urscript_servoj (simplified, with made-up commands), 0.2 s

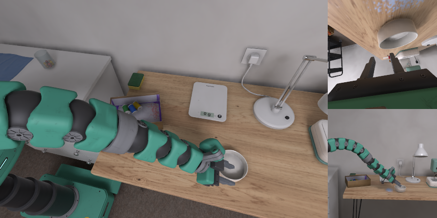R joints -9 25 -9 16 63 -6 -43, 857 222 84, 81 3 -58, -4 100 0, 42. Torso joints 330. Camera 708 48 664, -18 55 -82, 97 23 -5
servoj([-0.1643, 0.4292, -0.1501, 0.2757, 1.0995, -0.1051, -0.7576])
rq_move(158)
set_torso([0.330])

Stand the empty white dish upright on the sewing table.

servoj([-0.1389, 0.3788, -0.2000, 0.3183, 1.0889, -0.1012, -0.6528])
